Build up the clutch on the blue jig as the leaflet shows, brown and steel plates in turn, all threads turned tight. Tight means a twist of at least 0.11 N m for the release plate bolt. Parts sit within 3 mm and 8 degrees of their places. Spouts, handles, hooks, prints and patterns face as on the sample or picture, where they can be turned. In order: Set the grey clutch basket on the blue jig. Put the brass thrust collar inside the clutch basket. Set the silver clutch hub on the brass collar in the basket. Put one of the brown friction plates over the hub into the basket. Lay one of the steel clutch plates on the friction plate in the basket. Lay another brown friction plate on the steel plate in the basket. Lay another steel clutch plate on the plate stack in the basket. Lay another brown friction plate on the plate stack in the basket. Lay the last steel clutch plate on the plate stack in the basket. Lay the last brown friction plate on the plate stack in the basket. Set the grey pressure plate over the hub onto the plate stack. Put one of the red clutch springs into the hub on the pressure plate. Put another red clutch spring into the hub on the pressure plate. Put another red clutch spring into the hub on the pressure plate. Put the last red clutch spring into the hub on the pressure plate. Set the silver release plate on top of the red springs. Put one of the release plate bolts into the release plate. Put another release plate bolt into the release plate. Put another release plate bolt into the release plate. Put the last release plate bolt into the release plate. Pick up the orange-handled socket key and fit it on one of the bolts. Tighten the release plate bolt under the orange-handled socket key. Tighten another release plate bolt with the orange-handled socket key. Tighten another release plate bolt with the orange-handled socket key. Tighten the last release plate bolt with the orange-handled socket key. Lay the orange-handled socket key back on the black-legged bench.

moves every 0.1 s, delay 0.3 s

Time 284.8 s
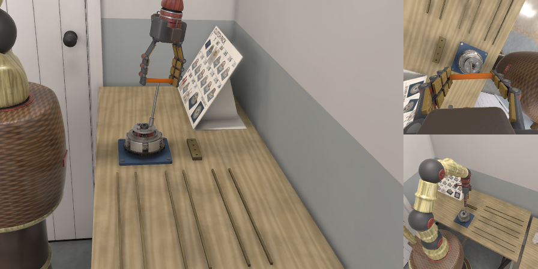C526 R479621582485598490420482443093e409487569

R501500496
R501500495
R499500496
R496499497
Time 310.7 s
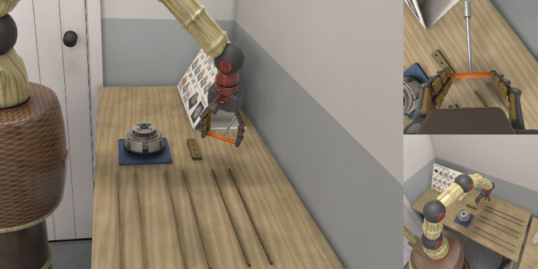C526 R531661573501597523595506469093e447528558

R519516499490478497500
R512511499493484499500
R507506499495490499500
R503501498
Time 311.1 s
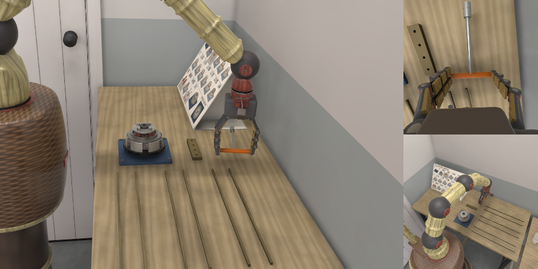C526 R541671573500600506600500508093e456538564

R500499498499499500500
hold
hold
hold
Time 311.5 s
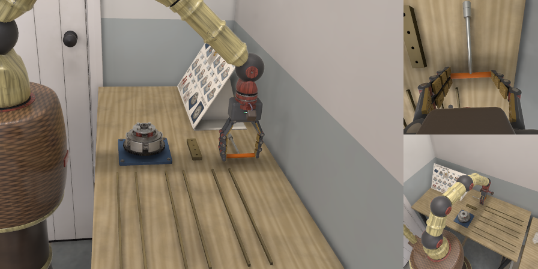C526 R543673573500600501599500517093e458541566

hold
R499497498
hold
R499497498
hold
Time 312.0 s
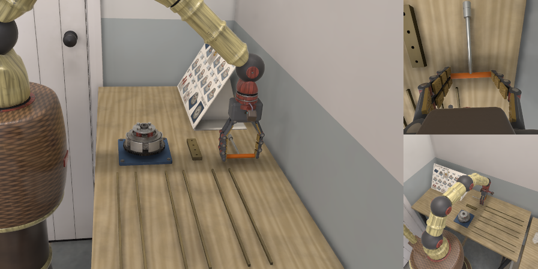C526 R543673573500600500599500517093e458541566

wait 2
R499500499
R499502500
R499505500501500499500
R499507500
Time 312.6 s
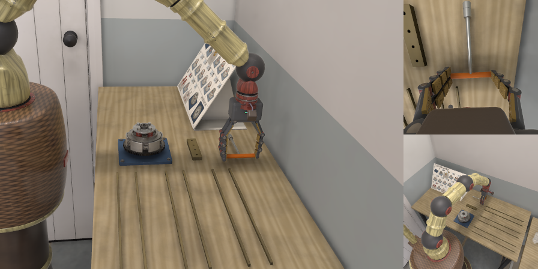C526 R543673573500600500599500517093e458541566

R499506499
R500503499
hold
R499499499
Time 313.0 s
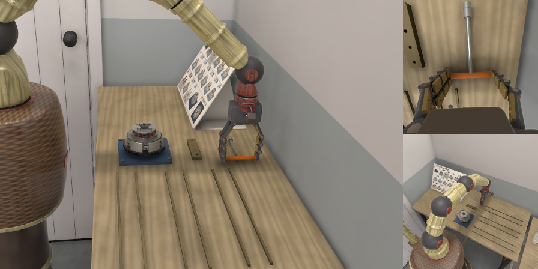C526 R543676573500600501599500517093e458543566

hold
hold
R499498499500500500513
hold
hold
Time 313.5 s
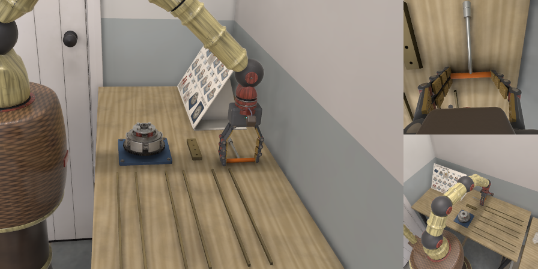C526 R543677573500600501599499517093e459544566

hold
hold
hold
hold
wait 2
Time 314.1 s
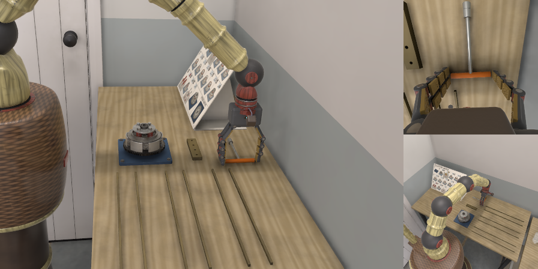C526 R543677573500600501599499517106e459544566

hold
R498494500
R497489499
R494479498
R489471497
R482460495
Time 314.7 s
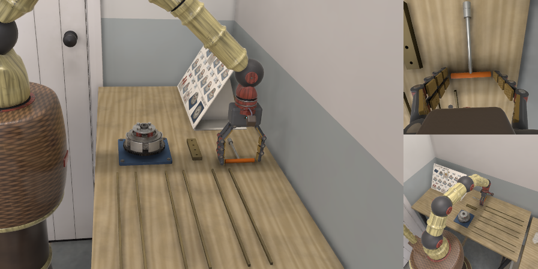C526 R543676573500600501599499517106e458542566

R475455494
R469453492
R465456492e470468495
R465464491e472474496
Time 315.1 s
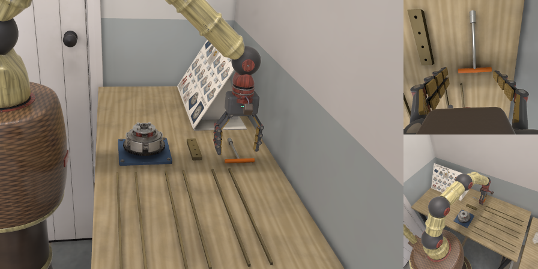C526 R538663572501600501599499517106e450529565

R468473492499500502500e478480497
R476484494e486487498
R484492496e494495499
Re500501500
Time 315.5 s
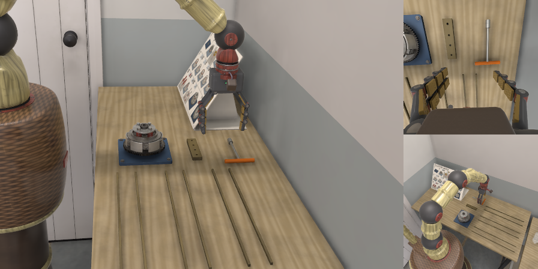C526 R524647569501600501599498517106e436516563

R497498499
hold
hold
hold
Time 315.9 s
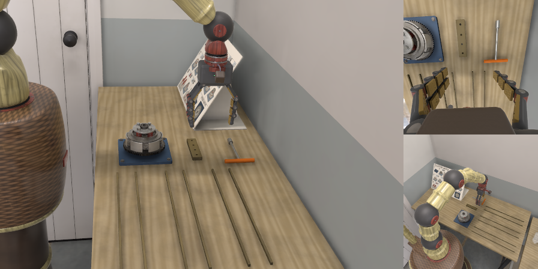C526 R519644568500600500599500517106e433514563

R499498499
hold
hold
hold
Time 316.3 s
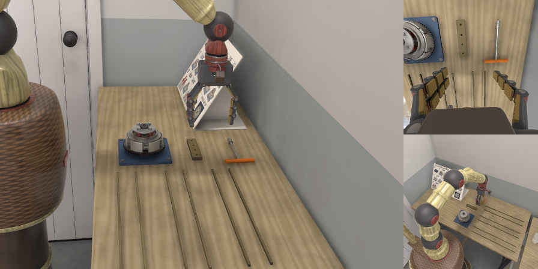C526 R519644569500600500599500517106e433514563

hold
hold
hold
hold
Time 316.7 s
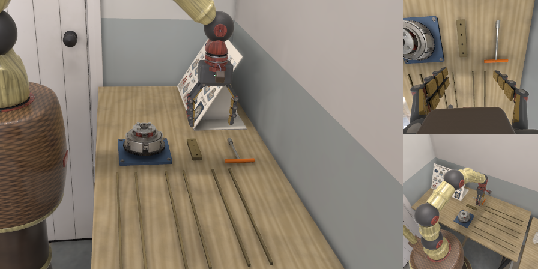C526 R519644568500600500599500517106e433514563

done
